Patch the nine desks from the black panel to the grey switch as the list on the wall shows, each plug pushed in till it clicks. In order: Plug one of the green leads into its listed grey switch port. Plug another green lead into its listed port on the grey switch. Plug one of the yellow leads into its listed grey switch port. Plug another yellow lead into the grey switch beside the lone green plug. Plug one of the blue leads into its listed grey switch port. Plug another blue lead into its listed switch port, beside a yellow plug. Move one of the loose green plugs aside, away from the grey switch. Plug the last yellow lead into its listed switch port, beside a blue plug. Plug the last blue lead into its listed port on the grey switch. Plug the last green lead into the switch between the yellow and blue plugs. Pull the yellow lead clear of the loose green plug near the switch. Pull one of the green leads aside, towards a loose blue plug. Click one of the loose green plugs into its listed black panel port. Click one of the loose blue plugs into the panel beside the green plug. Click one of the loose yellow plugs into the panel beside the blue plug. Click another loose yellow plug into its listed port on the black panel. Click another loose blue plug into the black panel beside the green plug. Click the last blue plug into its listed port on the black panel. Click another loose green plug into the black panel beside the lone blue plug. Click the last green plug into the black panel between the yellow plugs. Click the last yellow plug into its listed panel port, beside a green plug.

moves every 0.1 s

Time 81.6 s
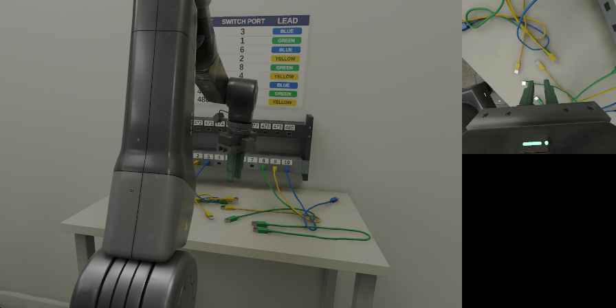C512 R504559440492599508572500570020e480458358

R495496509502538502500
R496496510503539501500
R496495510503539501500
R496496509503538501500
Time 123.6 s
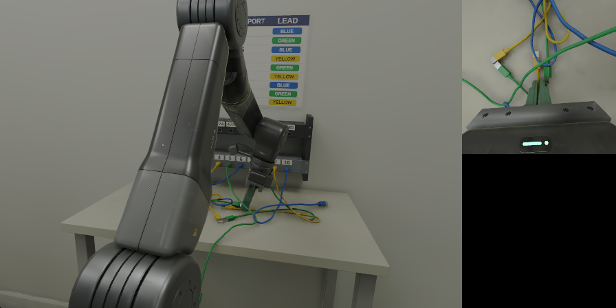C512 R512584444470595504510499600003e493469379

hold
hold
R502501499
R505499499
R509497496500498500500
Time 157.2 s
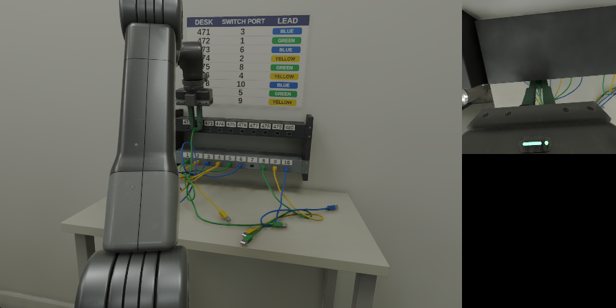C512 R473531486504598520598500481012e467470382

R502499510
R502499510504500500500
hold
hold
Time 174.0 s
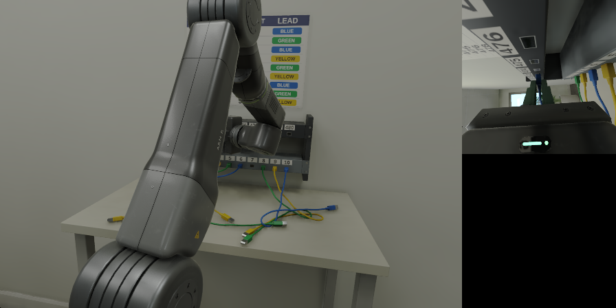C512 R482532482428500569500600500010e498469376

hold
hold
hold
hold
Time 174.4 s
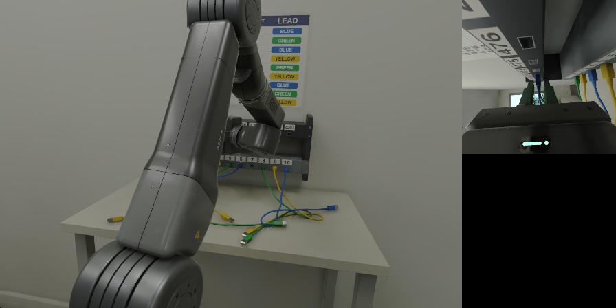C512 R482532483428500570500600500020e498469376

hold
hold
hold
R501499496
R502499491
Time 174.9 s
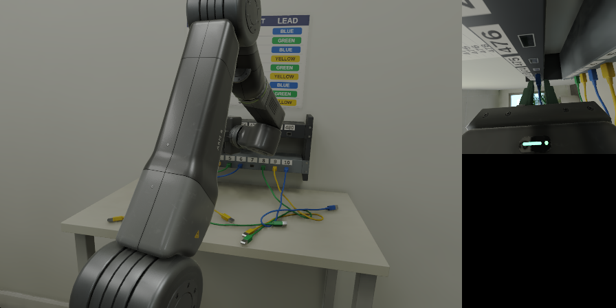C512 R482532482428500570500600500020e498468376

R505499484
R507499478500499498500
R507498471500496493500
R505498467499493489500
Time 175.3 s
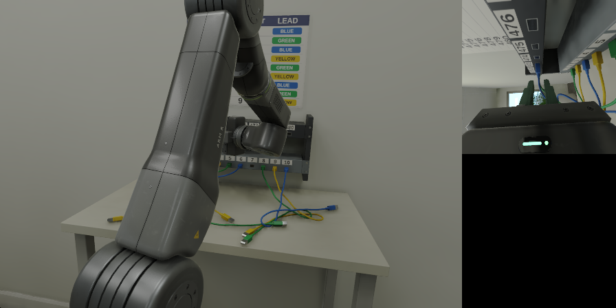C512 R485532473427503568504600500020e498465370

R502499471498492486500
R499499476498491485500
R498499479498491485500
R497499479498491486500
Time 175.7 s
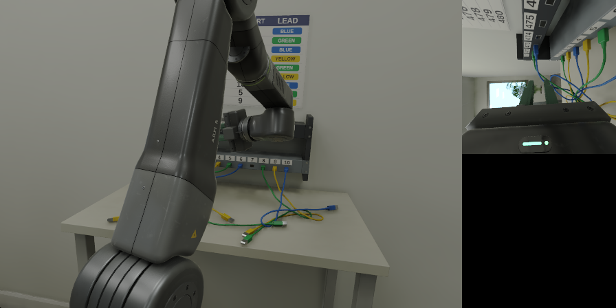C512 R485531462421522558526597499020e494461362

R495500480499489486500
R492501481499487485500
R492502481500487485500
R492502480500487486500
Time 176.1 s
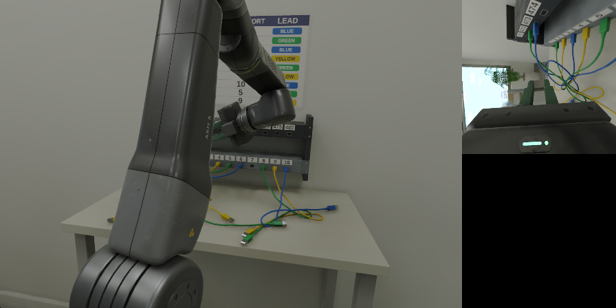C512 R482532453419540543546589504020e490459357

R490504482500486487500
R488505483501484488500
R487506484501484489500
R486506483502483488500
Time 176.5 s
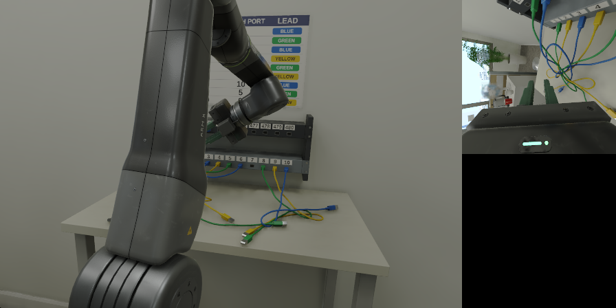C512 R477534446420555525559579517020e487458356

R482509477504477484500
R478512473505471480500
R476512471507468479500
R476513473509468480500
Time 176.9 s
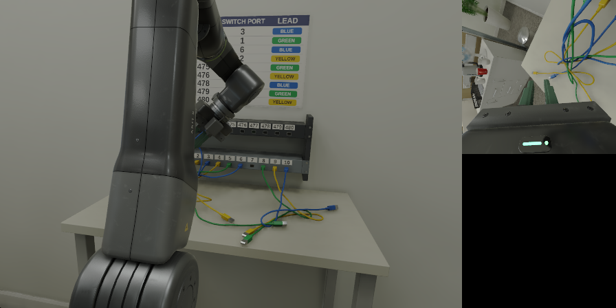C512 R468539435434575499565558549020e480457354

R474515476511468482500
R472518481512467485500
R469522486512465488500
R466524490512464491500
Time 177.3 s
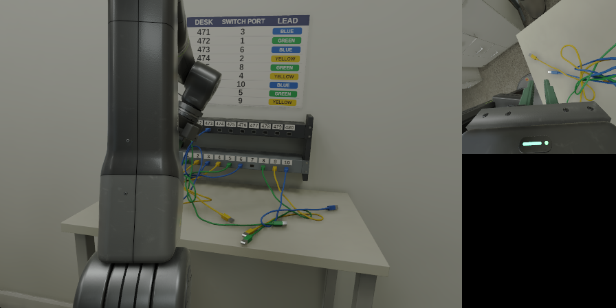C512 R456547427458590486541532585020e473456350

R464526493512464494500
R464527494512464496500
R466528494513465497500
R469528494512468499500
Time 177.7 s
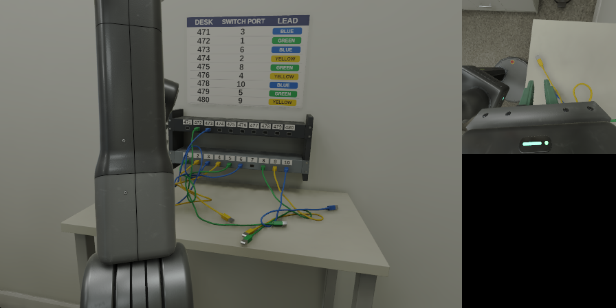C512 R440560424474595485490513599020e466457353

R475527495510475500500
R482524496509482501500
R489517496506489501500
R495511497503494501500
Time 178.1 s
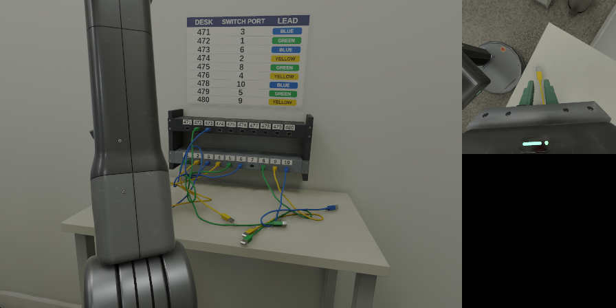C512 R431570423478597490461501592020e461458355

R499506499
hold
R501499499
hold
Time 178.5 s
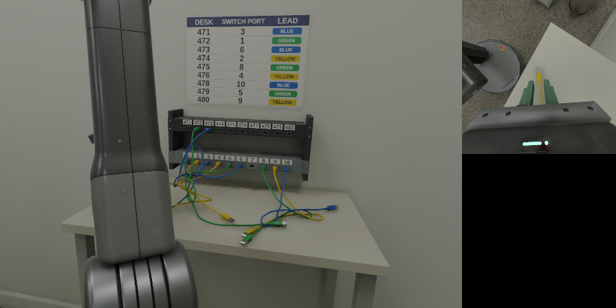C512 R430572423478597490459500591020e461459356

hold
hold
R501500500
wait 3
R501503499500500500503
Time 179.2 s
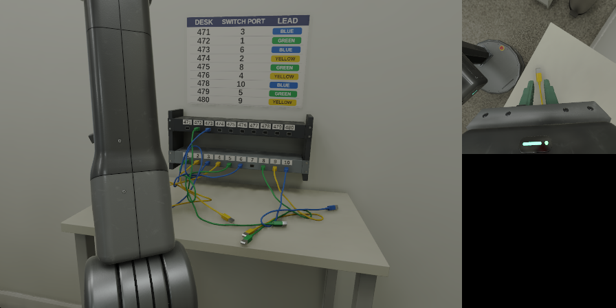C512 R430572423478597490459500591020e461459356

R501508499
R500515499
R498518499501499500500
R499512499
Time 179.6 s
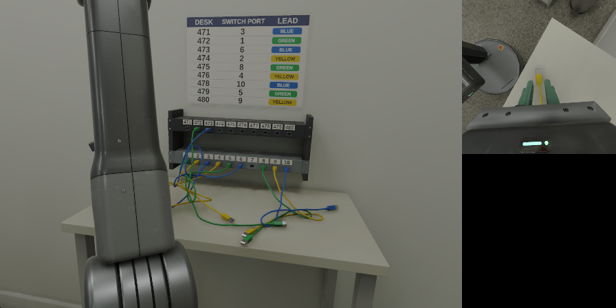C512 R430578423478597490458500591023e459460359

R500504499500500500500
R501506499
R500511499
R500511499
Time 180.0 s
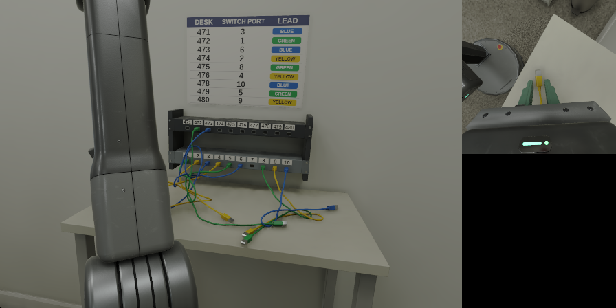C512 R430582422478597490458500591023e458461362

R500507499
hold
hold
R501499500500500500477
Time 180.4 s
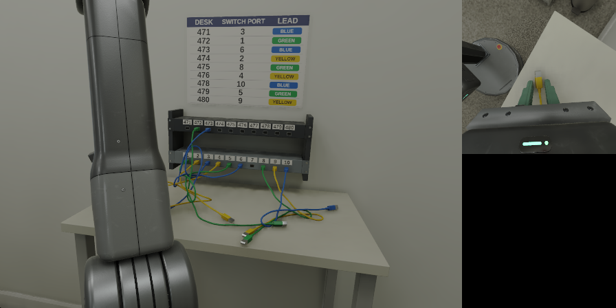C512 R430584422478597490458500591023e457462363

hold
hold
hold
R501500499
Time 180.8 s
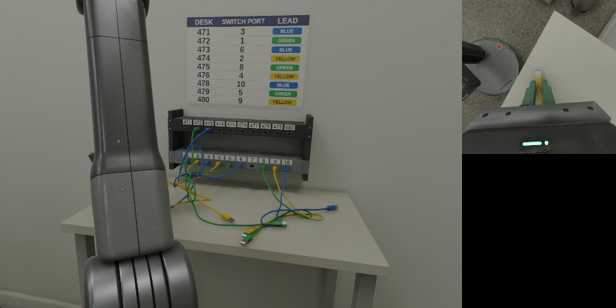C512 R430584422478597490458500591013e457462363

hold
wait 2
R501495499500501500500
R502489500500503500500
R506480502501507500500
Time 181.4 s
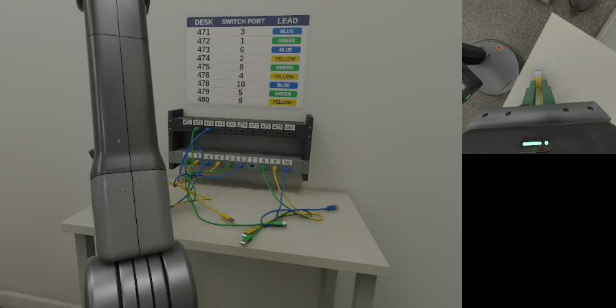C512 R430580423478597491462500592013e458461361

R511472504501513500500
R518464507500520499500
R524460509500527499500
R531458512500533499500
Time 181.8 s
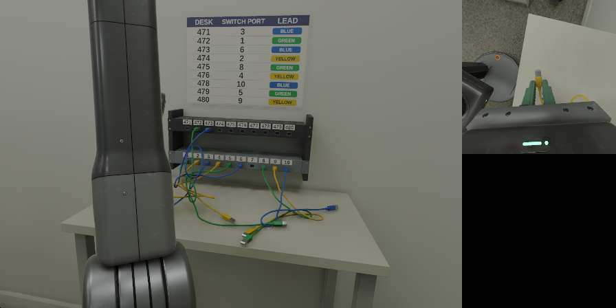C512 R439564426477597500496499600013e465457351

R535458514500537499500
R537458515499539498500
R537460516499539498500
R538463520500539499500
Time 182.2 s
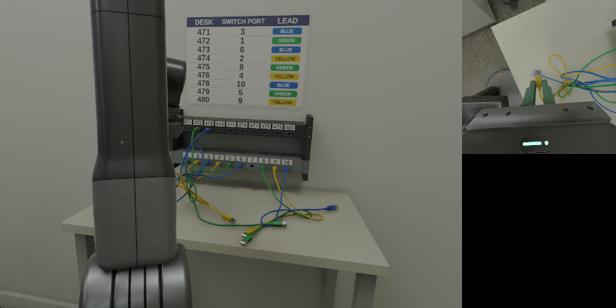C512 R455546433482598511552500585012e471455341

R538467525500539500500
R538471529501539501500
R537476531501538501500
R530482527501531500500
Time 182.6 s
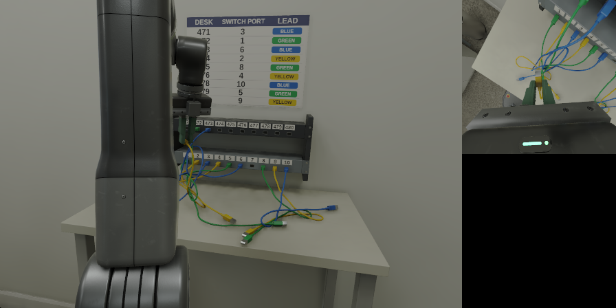C512 R472534446490597520590501543012e473455343

R522488521501523500500
R519490518501519500500
R518490517501518500500
R516493517501516500500
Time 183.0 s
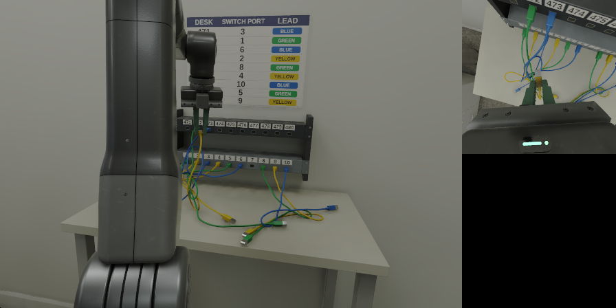C512 R480530454496597523599500515012e473456349

R514495518501515500500
R514496519501515500500
R513497518501514500500
R511499517501511500500
